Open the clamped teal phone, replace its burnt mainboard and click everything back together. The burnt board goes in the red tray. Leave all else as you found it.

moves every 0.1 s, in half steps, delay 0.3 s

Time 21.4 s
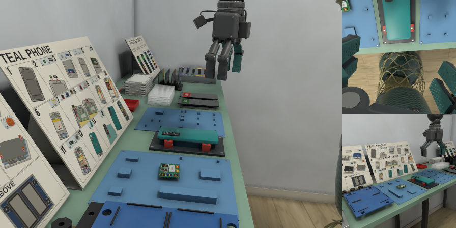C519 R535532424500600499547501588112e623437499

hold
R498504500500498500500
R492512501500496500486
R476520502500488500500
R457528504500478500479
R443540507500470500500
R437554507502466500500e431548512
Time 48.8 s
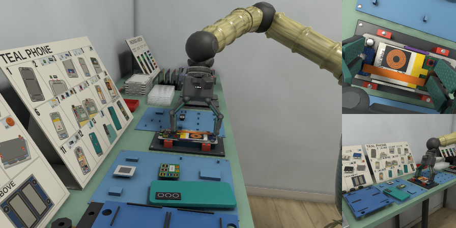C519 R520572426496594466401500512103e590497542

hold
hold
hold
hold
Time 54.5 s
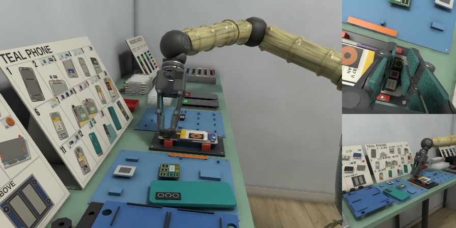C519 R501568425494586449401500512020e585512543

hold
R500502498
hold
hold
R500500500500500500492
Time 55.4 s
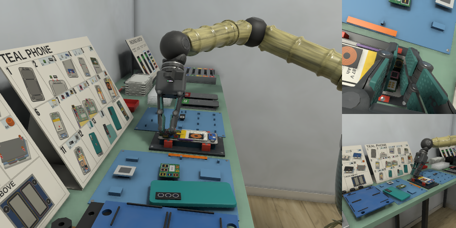C519 R501569425494586449401500512014e585512543

hold
R500496500
R500492500
R500484500
R500484500
R501482508
R502484520
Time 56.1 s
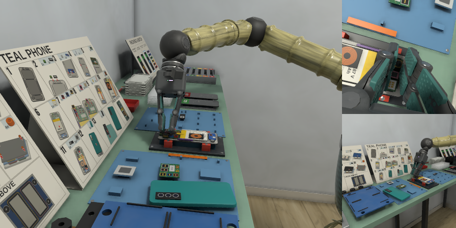C519 R501568425494586449401500512014e585511543

R504492547e523512530
R504506569
R507520583
R507526583e540528550
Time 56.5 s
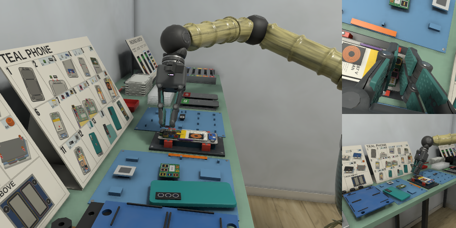C519 R501564427494586449401500513014e587509544

R506530567500500500500
R504532547
R502524522
R499514506
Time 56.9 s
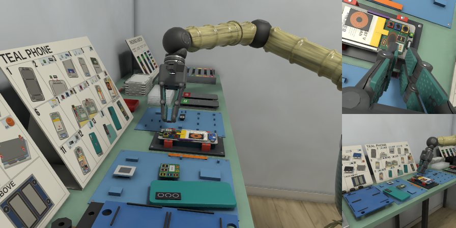C519 R502568444493585448401500513014e595515554

R500506500
hold
hold
hold
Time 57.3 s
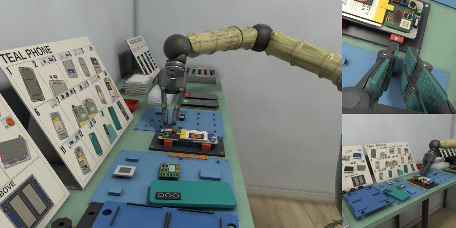C519 R503573450493585448401500512014e597518558

R500506500
R500510500
R500510500
R500508500
R500506500
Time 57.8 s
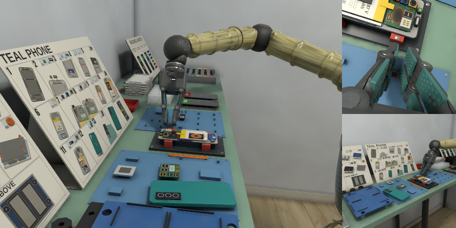C519 R503574450493586449401500513014e597518558

hold
hold
R500502498498500500510
R500502498498500500506
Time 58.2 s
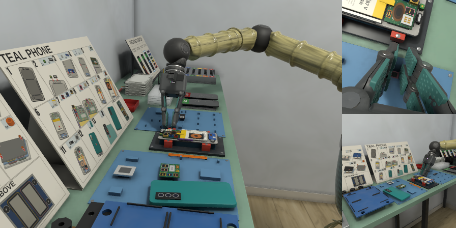C519 R503575450493585449401500513014e597519558

hold
hold
hold
hold
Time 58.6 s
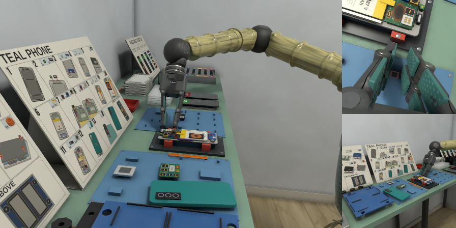C519 R503575450493585448401500513020e597519559

R498496500
R498490498500502500500
R500478498502504500500
R500470496502506500500e502482496
R497464492502514498500e503476494
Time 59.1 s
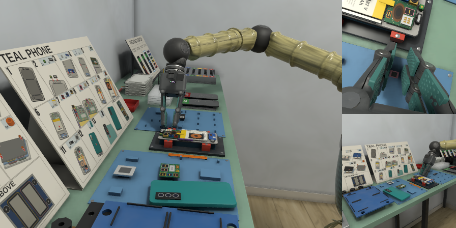C519 R503575450493585448401500513020e597519558

R495464488503524494500
R495466484505532494500
R496474482506536495500
R495486484507536493500
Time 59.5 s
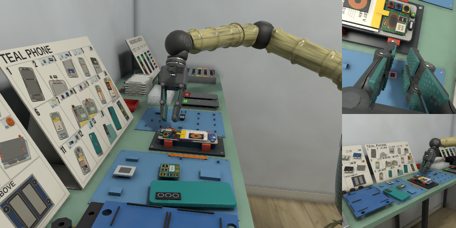C519 R502569449490586450402501521020e598515558

R493494485505536492500e498452474
R493498485505536494500e498454474
R495500486506536495500e499448468
R495498486507536493500e497446464
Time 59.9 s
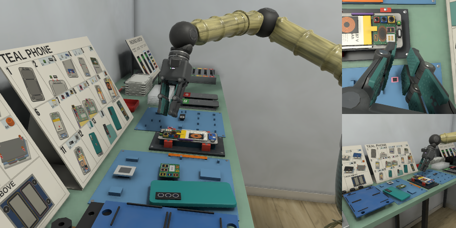C519 R501564446483589457411505546020e599502553

R495500486507536493500e495448459
R495500488505536494500e496448457
R495500486505536494500e496450455
R495500486507536493500e494450451
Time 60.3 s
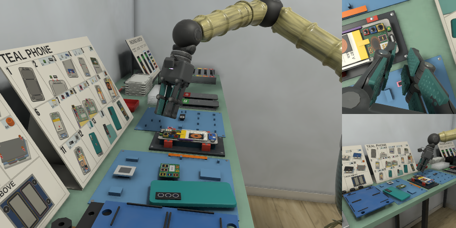C519 R500564443477591466427507568020e598492546

R495502486507536493500e493452447
R495500488506536495500e495454447
R497500488506536495500
R497500488507536493500
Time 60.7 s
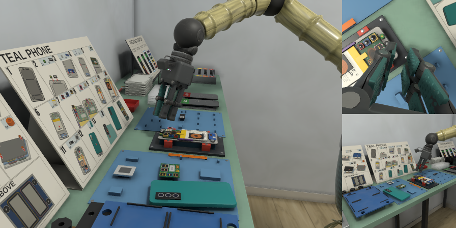C519 R499564440474594476449507585020e597481536

R497500488505536492500
R497502488505536492500
R497500488507536493500e489470445
R497502488506534495500e489476447
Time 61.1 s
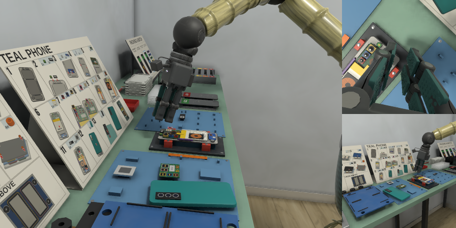C519 R498564437474596487474505596020e595471524

R499504488505532494500e490478449
R501510492505526494500e492486457
R498512496504520496500e491492467
R500512498
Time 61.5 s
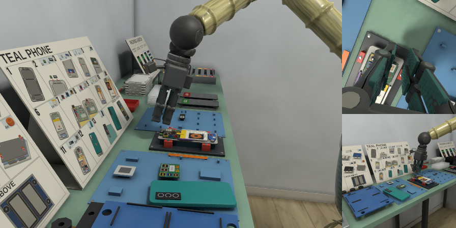C519 R497565434477597497500503600020e593465513

R500508498
R500506500500500500500
R500502500
hold
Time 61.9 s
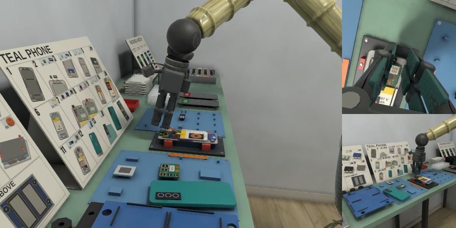C519 R497567433479598502512500599020e592463506

hold
R500506500
R500510500
R500510498
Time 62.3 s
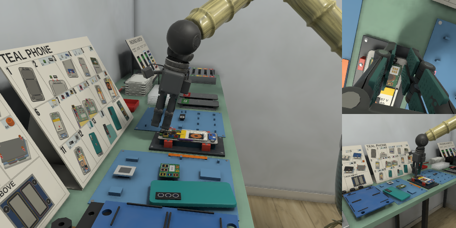C519 R497568433479598502512500599020e591463505

R500506498
R500504500
hold
R500500500500500500496
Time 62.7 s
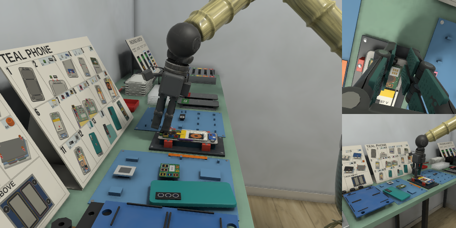C519 R497569433479598502512500599020e591464505

hold
hold
hold
R502502500
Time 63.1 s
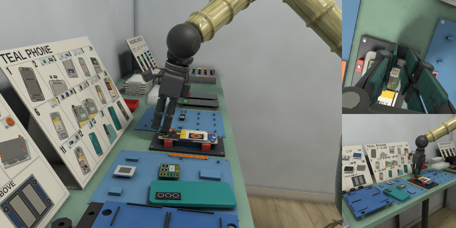C519 R497570433479598502512500599016e591464505

hold
hold
R500500500500500500492
hold
hold
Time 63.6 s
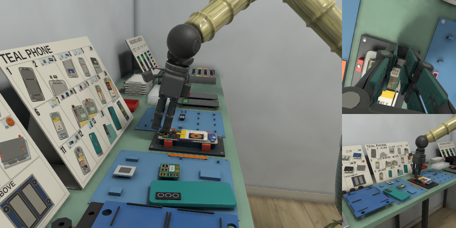C519 R498570433479598502512500599016e591464505

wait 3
R500496500
R500492500
R500484500
R500482502
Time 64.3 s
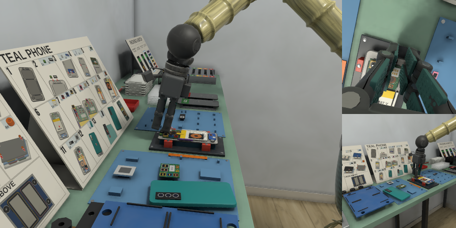C519 R498570433479598502512500599014e591464505

R503480512
R506484527e516498525
R511492555e524502546
R515504582e531504559
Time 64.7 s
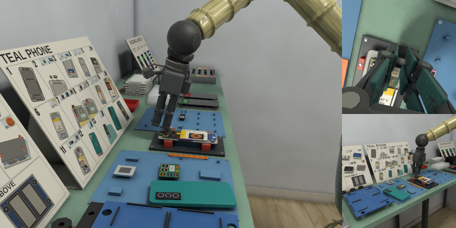C519 R497567434479598502512500599014e592463505

R520516596e534508567
R520526592e533512565
R516532576e524514548
R509532553e513512531
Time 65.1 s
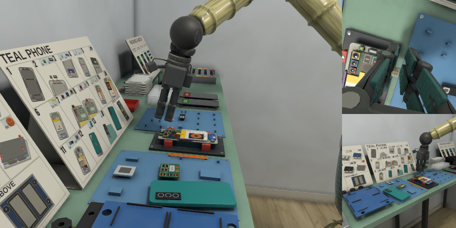C519 R500566445479598502512501599014e597462514

R506526527e503508514
R503518508e496504504
Re496502500
hold
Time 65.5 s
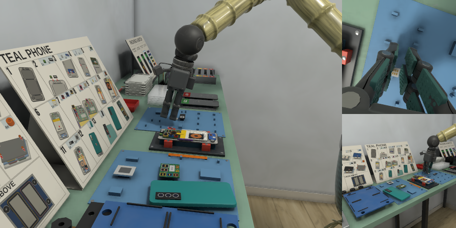C519 R503572461479598502512501599014e602465525

hold
R498506498
R498510498
R500512500
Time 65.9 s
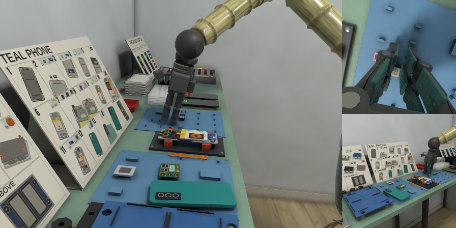C519 R504575463479598502512500599014e602466526

R502508500
hold
R500502498
hold
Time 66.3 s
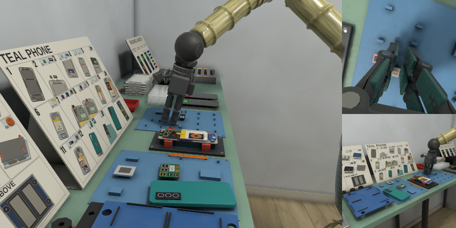C519 R503577463479598502512500599014e601466526

R500502500500500500510
R500502500500500500506
hold
hold
hold
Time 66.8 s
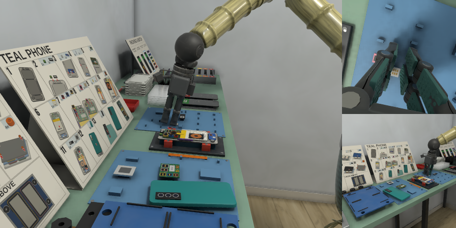C519 R503577463479598502512500599022e601466526

hold
R500496500
R498490498
R499478492
R498470482
R492464457e492490475
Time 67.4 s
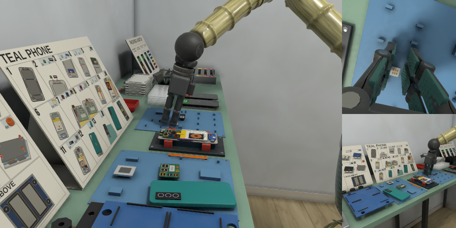C519 R503576462479598502512500599020e601466526

R486464431e480490458
R482468408e469488439
R481474398e464490429
R481486396e460494426
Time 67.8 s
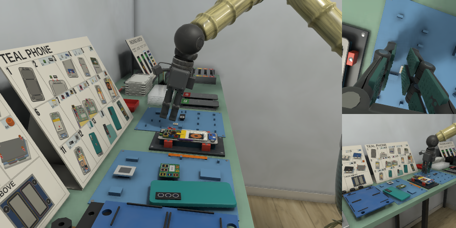C519 R502570456479598502512501599020e601464523

R480496402e462500430
R485504422e467504443
R491510445e477506460
R494510473e488504481
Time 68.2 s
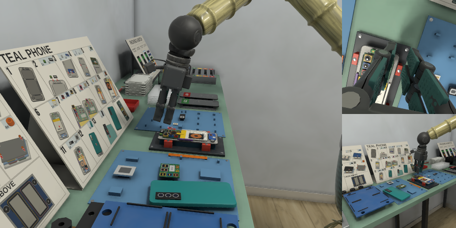C519 R498565434479598502512500599020e594462508

R499510492e495504494
Re498502502
hold
hold
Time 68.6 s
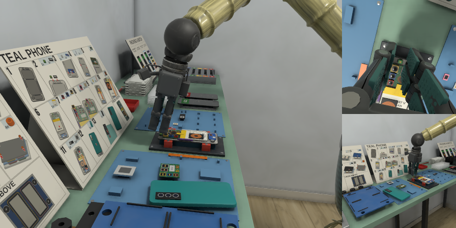C519 R496567424479598502512500599020e588463499

hold
R500506498
R500510498
R500512500
R500508500
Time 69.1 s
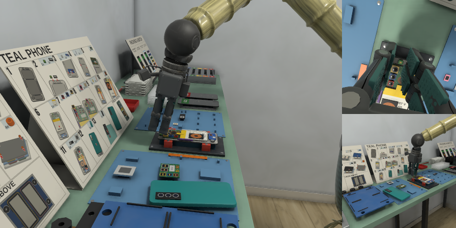C519 R496567424479598502512500599020e588463499

R500504500
R500502500
hold
R500500500500500500487
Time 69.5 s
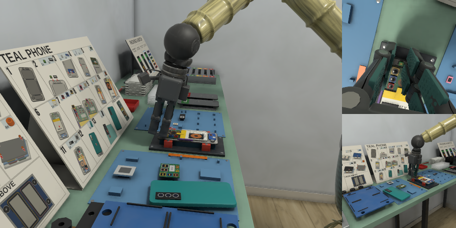C519 R496570424479598502512500599020e587464498

hold
hold
hold
hold
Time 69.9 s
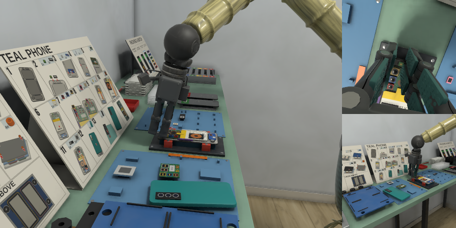C519 R496570424479598502512500599012e587464498

hold
R500496500
R500492500
R502486500
R502484500
R506482505
R515484513
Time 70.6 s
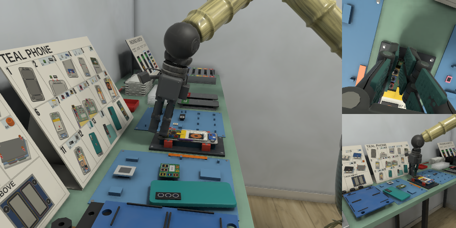C519 R496569425479598502512500599012e587464498

R531490535e529488535
R548494552e542486552
R560498567e551482563
R566502572e557482563
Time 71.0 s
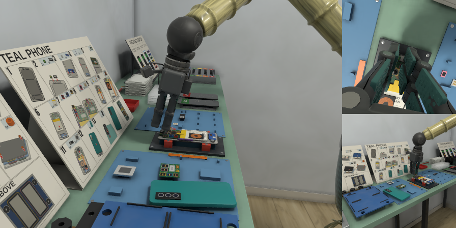C519 R498565427479598502512500599012e590462500

R566512572e555486561
R560520567e549492554
R548524552e535498541
R533526535e520502526
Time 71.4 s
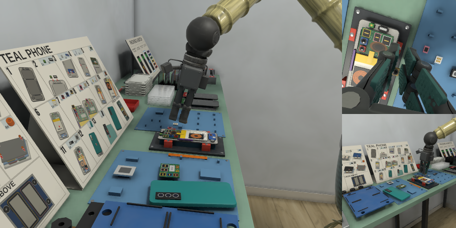C519 R511566441478598502512501599012e601458512

R515522517e505504510
R504516504e498504502
R500508500
hold
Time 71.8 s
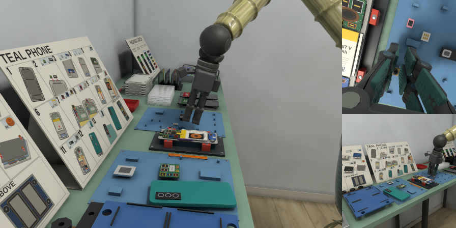C519 R521571451479598502512501599012e609457522

hold
R500504500
R500510500
R500510500500502498500
R500508498
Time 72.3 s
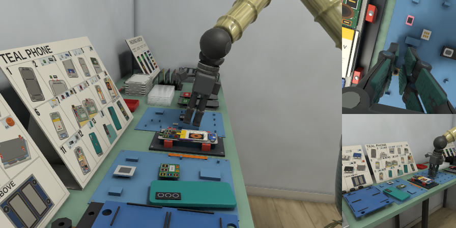C519 R521572451479598502512500599012e609457522

R500504498500500500500
R500502500
hold
R500502500500500500510
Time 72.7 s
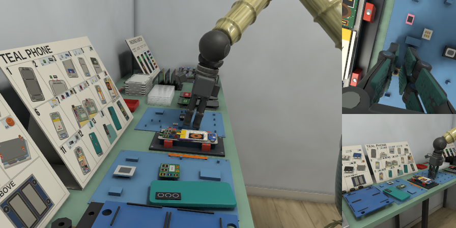C519 R521574451480598502513500599012e608458521

R500502498500500500507
R500500498
hold
hold
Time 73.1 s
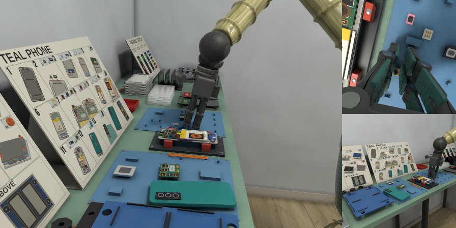C519 R521575451480598502513500599017e608458521

hold
R500496500
R500490500
R496480496
R491474489
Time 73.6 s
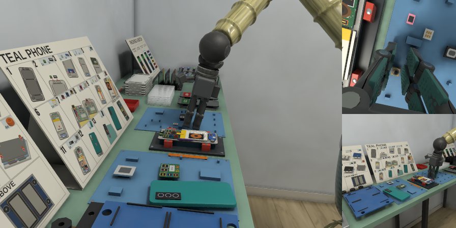C519 R521575451480598502513500599019e608458521

R479470470e487500485
R464470451e471502469
R449474435e458504450
R442482425e449506437
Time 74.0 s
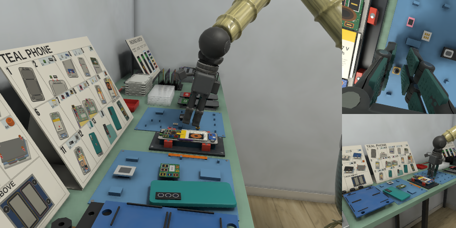C519 R520571450480598502513500599019e608457521

R441490421e445512435
R444498425500500502500e447516437
R457506442
R471512461
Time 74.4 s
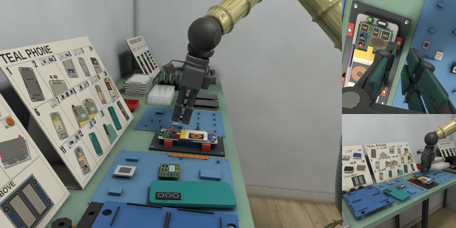C519 R510565437480598502513500599019e600458511

R485512483
R494508495
hold
hold
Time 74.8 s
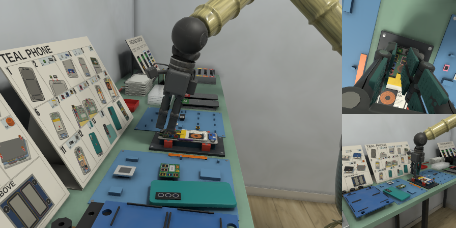C519 R500566425480598503513500599019e591461500

hold
R500506500
R500510500
R500512498
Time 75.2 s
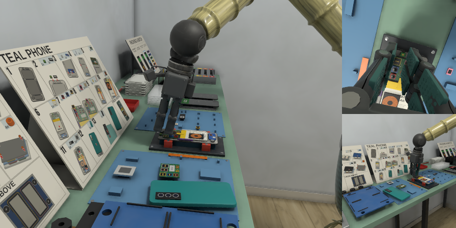C519 R500567424479598502513500599019e590461499

R502508498
R502506500
hold
hold
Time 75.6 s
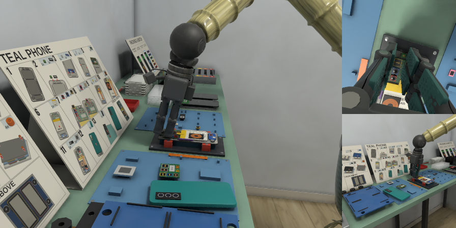C519 R500569424479598502513500599019e589462498

R500500500500500500487
hold
hold
hold
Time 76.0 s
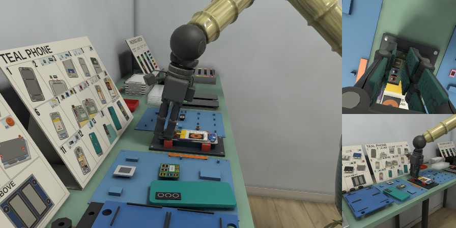C519 R500570424479598502513500599019e589462498

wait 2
R500494500
R500490500
R500484500
R502482502e505498510
